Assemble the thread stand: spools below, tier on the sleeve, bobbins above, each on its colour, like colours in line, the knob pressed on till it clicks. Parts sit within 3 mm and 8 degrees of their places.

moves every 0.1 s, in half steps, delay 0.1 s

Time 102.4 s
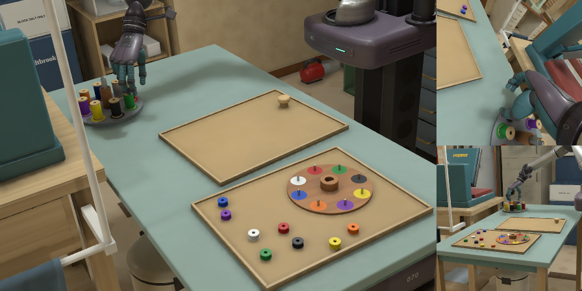C530 R434651593500600500468500405048t515515624i524578625m506578625r490540565l478540558e509560659

R615498400500470500500
R616498403500470500500l500499501
R616498403500468500500
R616498403501468498500
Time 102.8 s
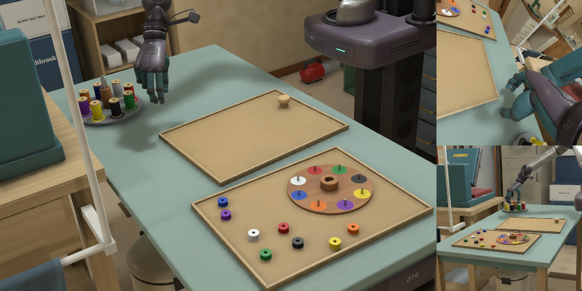C530 R455651575499600500486500401048t515515624i524578625m506578625r490540566l479539559e510554654

R614498402500470500500
R615498400500470500500
R616498403498470499500
R616498403498470499500
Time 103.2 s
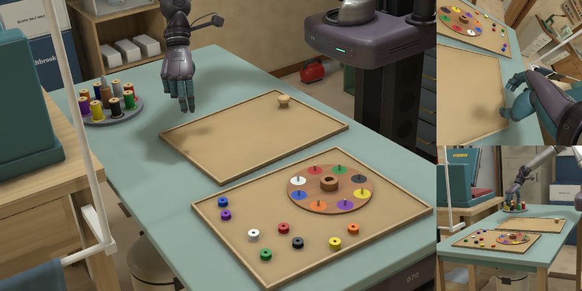C530 R473651559500600500503500400048t515515624i524578625m506578625r490540566l478539560e510551646

R614498404498470499500
R614498402500470500500
R614500402500470500500
R614498402500470500500
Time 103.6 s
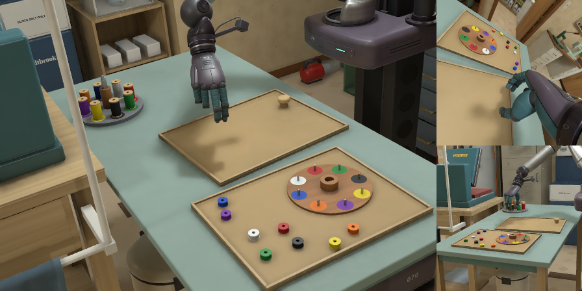C530 R489651545500600500518500402048t515515624i524578625m506578625r490540566l478539560e509550639

R615498405500470500500
R615498405500470500500
R615498405500470500500
R614498402498470499500
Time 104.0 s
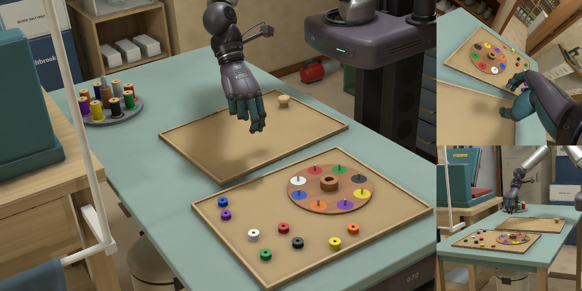C530 R507651529500600500534500406048t515515624i524578625m506578625r490540566l478539560e508549625

R614500402498470499500
R614504404498470499500
R612516408500470500500
R606532412500472500500
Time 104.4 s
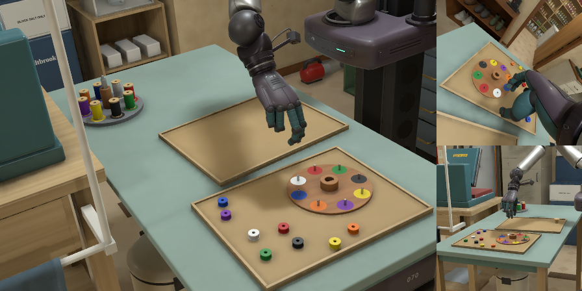C530 R527652511500600500551500414048t515515624i524578625m506578625r490540566l478539560e509551604

R590550427500478500500
R568566445
R543566467
R523556483
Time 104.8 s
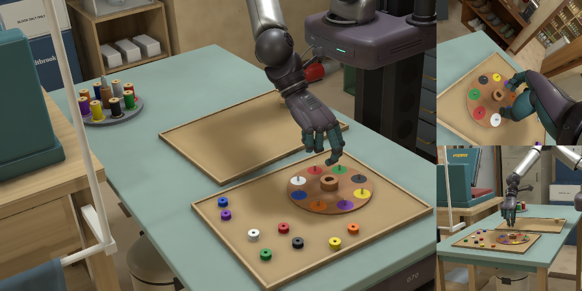C530 R540658500500600501561501420048t515515624i524578625m506578625r490540566l478539560e510557592

R510534495
hold
R501504503
hold
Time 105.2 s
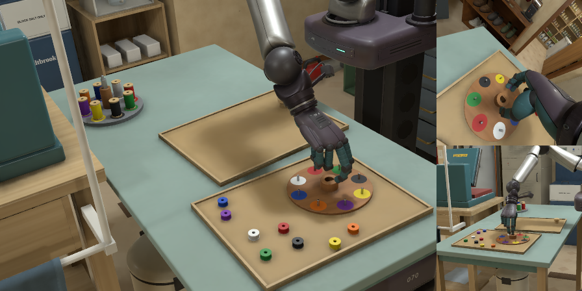C530 R543666498500600500561500421048t515515624i524578625m506578625r490540566l478539560e510561587

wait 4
R499498504
hold
hold
hold
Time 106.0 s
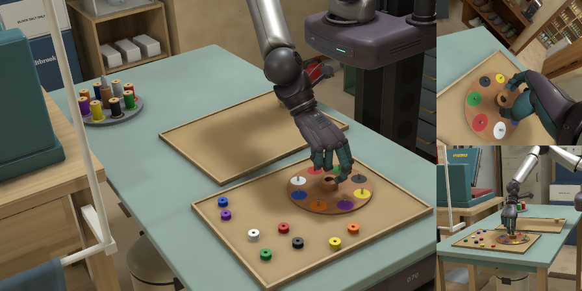C530 R543666498500600500561500421048t515515624i524578625m506578625r490540566l478539560e509561587

hold
R501512503
R500524504
R500534504
R499532502t500506500i500494500m500495500
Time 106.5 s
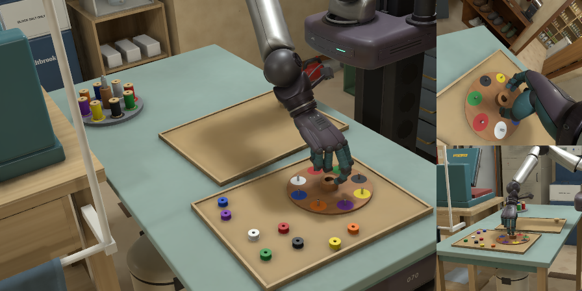C530 R543668498500600500561500421048t515515624i524578625m506578625r490540566l478539560e509563587

R501524503t500503500i500499500m500499500
R501514503t501510499i500496500m500496500r500500499l501500499
R499506502t500505500i500496500m500496500r500500501l501500500
Ri500496500
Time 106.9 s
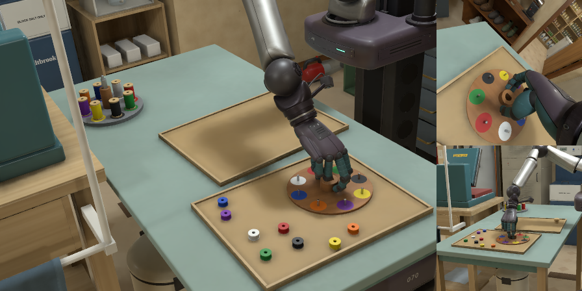C530 R543672498500600500561500421041t515520624i524575625m506575625r490540566l479539559e508566585

Rt499498500i500496500m500496500r500500501
Rt500503499i500499500m500499500
Rt501513497i499496499m500496499r500500497l500501498
Rt502522494i499492498m500493497l500500497
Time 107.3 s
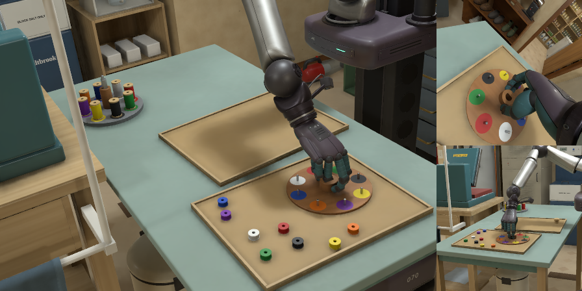C530 R543673498500600500561500421034t515522624i524571625m506571625r490540566l479539560e508566585

R501498503t502522494i499491498m500491497r500500497
Rt502521494i499489498m500489497r500500497l501500497
R501484503r500500497
R501460503500504500500r500500497l501501498
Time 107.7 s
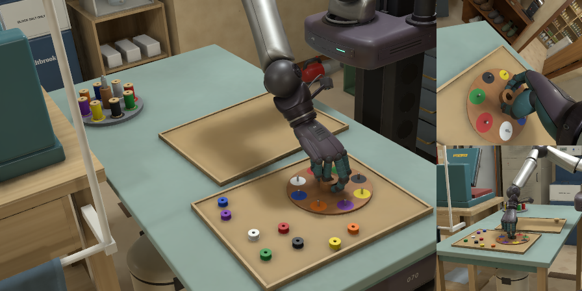C530 R543673498500600500561500421031t516525624i524571625m506571625r490540562l479539556e508566585

R498426506500510500500t501521494r500500497l500500498
R492392510500518500500
R481372523500524500500r500501497l500500498
R463366535500528500500
